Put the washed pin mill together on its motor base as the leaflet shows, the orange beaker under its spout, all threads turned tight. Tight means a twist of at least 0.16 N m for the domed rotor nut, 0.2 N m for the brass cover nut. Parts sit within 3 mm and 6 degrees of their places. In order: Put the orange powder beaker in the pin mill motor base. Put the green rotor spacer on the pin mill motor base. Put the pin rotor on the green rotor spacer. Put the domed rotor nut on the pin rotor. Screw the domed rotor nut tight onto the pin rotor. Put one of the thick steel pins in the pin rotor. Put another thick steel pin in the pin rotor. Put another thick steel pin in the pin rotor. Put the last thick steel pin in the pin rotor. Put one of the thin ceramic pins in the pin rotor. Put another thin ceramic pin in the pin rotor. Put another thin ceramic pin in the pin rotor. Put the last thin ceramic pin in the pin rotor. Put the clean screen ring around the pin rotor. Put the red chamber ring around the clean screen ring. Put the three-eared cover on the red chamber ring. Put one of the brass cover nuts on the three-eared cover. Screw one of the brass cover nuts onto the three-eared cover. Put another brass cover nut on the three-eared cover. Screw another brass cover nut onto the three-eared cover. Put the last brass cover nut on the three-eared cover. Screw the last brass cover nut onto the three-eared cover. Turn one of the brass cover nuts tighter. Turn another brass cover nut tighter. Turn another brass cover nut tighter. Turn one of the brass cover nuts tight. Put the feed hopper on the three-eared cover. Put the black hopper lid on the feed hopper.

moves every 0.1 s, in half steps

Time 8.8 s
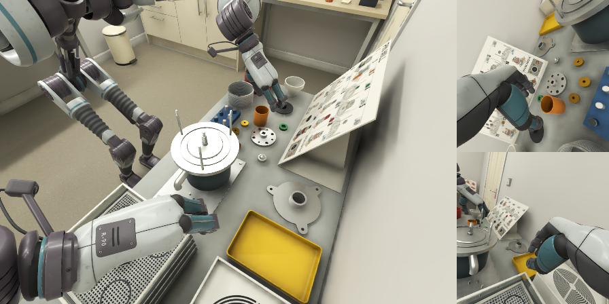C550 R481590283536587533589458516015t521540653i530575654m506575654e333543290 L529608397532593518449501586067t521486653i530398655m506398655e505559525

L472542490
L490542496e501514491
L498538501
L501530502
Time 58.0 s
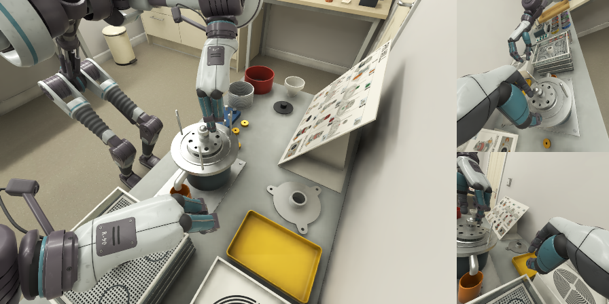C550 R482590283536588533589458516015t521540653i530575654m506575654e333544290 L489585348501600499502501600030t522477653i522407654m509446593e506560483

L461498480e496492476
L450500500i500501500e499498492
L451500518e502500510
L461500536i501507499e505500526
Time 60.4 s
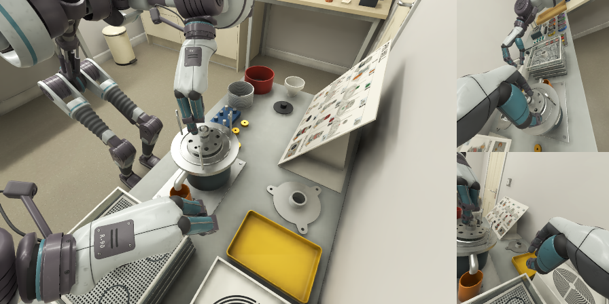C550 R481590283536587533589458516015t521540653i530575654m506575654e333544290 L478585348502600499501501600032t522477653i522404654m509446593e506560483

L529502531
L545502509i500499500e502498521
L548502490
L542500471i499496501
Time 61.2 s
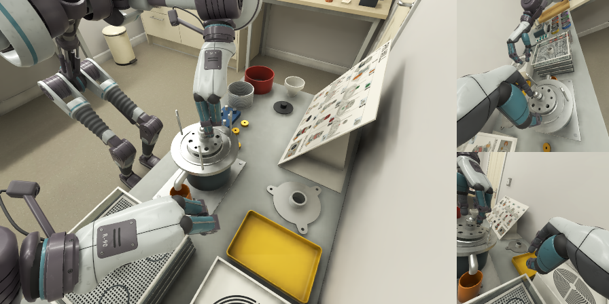C550 R482590283536588533589458516015t521540653i530575654m506575654e333543290 L487585346501600499501501600031t522477653i521405655m509446593e506560480

L449498508e501494502
L456500530i501505500e503494518
L469500544i501508500
L499500544i501509499
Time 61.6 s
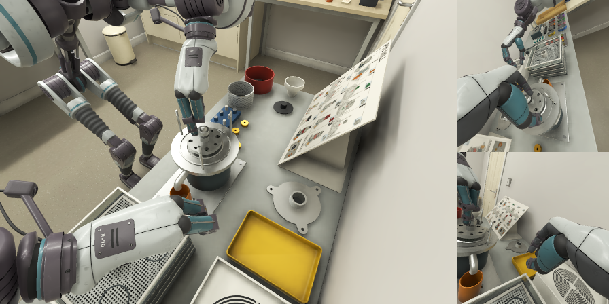C550 R481590283536587533589458516015t521540653i530575654m506575654e333544290 L478585348502600499502501600033t522477653i521401655m509446593e506559483

L527502532
L545502509i499500500
L548502490
L542500471
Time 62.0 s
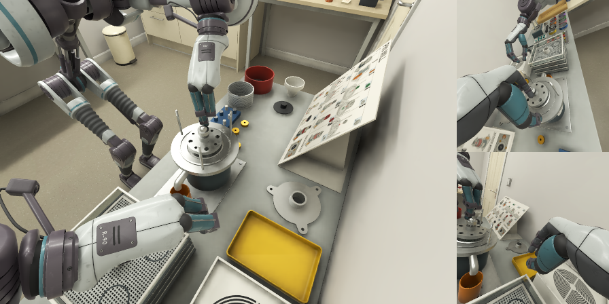C550 R482590284536587533589458516015t521540653i530575654m506575654e333544290 L485585353501600499502501600028t522478653i522411654m509446593e507561487

L529502460i499494500e496494469
L500502459i499493501e495490463
L473502468i499493501e495492467
L453500487i500499500
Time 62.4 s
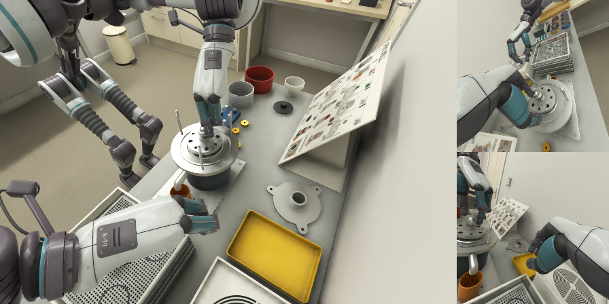C550 R482590283536588533589458516015t521540653i530575654m506575654e333544290 L487585346501600499501501600031t522477653i521405655m509446593e506560480

L447498507
L453500528i501505499
L470500543i501508499
L501500543i501509499
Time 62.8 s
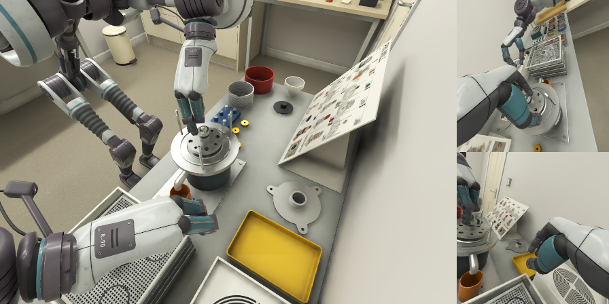C550 R481590283536587533589458516015t521540653i530575654m506575654e333543290 L478585348502600499502501600032t522477653i522403654m509446593e506560483

L527502532i500504500
L543502510i500500501e503498516
L548500490e500496500
L542500471i499497500e498496479
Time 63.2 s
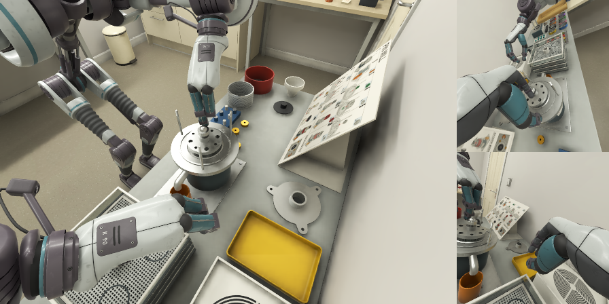C550 R482590284536588533589458516015t521540653i530575654m506575654e333544290 L485585353501600499502501600028t522477653i523412654m509446593e507560487

L531502461i499494500
L517504469i499492500
hold
Li500499500
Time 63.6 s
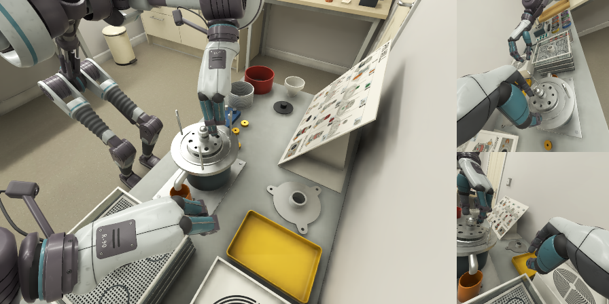C550 R482590283536587533589458516015t521540653i530575654m506575654e333544290 L489586347501600500502500600031t522477653i521405654m509446593e506560482

Li500502500
hold
hold
hold
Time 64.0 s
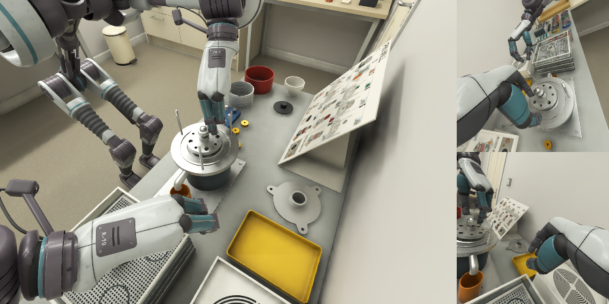C550 R482590283536587533589458516015t521540653i530575654m506575654e333544290 L489585348501600499501501600031t522477653i522407654m509446593e506560483

hold
L500500500
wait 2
L484500487
L465500480
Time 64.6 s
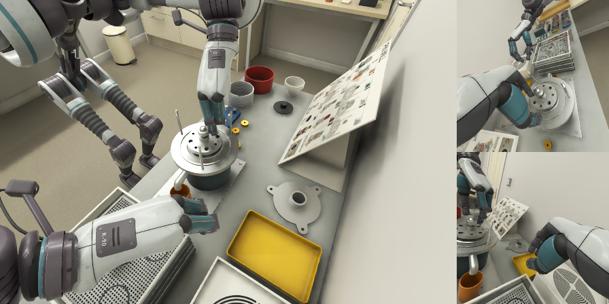C550 R482590283536587533589458516015t521540653i530575654m506575654e333544290 L489585347501600499501501600031t522477653i522407654m509446593e506560482

L451500488
L449500507
L453500528i501505500e503496518
L469500546i501507500e505496533
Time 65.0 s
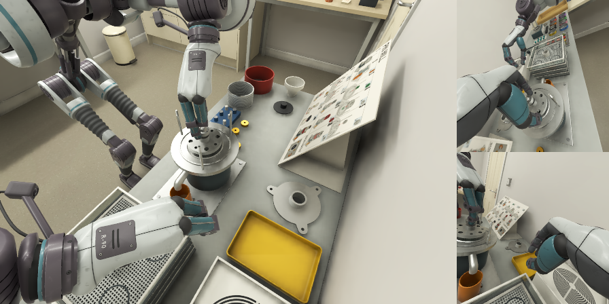C550 R481590283536587533589458516015t521540653i530575654m506575654e333544290 L479586346502600499501501600033t522477653i521402655m509446593e506560481

L502500545i501508500e506500539
L529500531i500502500e504504535
L545502509i500499500e502504521
L548502490
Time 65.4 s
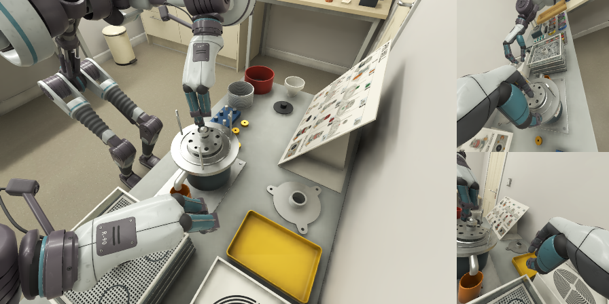C550 R482590284536587533589458516015t521540653i530575654m506575654e333543290 L482585353501600499501501600029t522478653i523411654m509446593e507560488

L542502471i499496500
L530502459i498493501
L502504458i498492501
L473502468i499492501
